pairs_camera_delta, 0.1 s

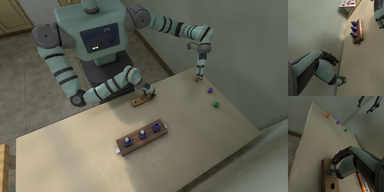R 30 -6 831, -1 55 84, 97 19 -12, 25, tips 12 21 104, 20 58 105, 5 58 105. L 292 -106 699, 20 79 59, 33 -62 71, 45, tips 13 -10 105, 20 -68 106, 5 -68 105. Base. Camera 724, 1 -55 -83

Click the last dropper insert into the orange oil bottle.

R: position x=+0 y=+2 z=+3 rotation rx=+0.0 ry=+0.0 rz=+0.0 grip=-1 thumb thumb_x=+0 thumb_y=+0 thumb_z=+0 | L: position x=+0 y=+0 z=+0 grip=-1 thumb thumb_x=+0 thumb_y=+1 thumb_z=+0 index index_x=+0 index_y=-1 index_z=+0 middle middle_x=+0 middle_y=+0 middle_z=+0 | base forward=+0 left=+0 turn_left=+0.0
